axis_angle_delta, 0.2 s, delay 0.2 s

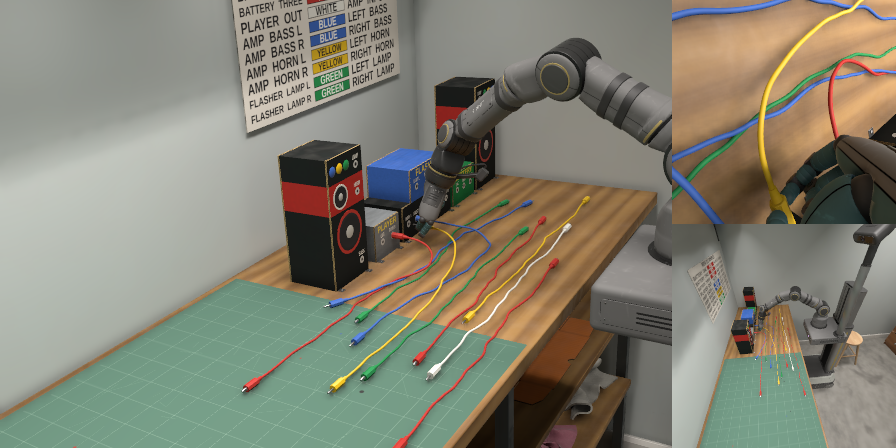R 617 -102 31, 48 -42 -77, -3 87 -49, 2, tips 15 30 90, 15 51 92, 6 38 54. Base. Camera -164 1314 664, 54 -76 -35, -83 -56 -7

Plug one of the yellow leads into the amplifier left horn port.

position: 0.7 0.1 0.1; rotation: 0.11 0.38 -0.92 3.1; gripper: 0.1; thumb: 0.0 0.4 -0.2; index: 0.0 -0.3 -0.1; middle: 0.0 0.0 0.0
base: 0.0 0.0 0.0
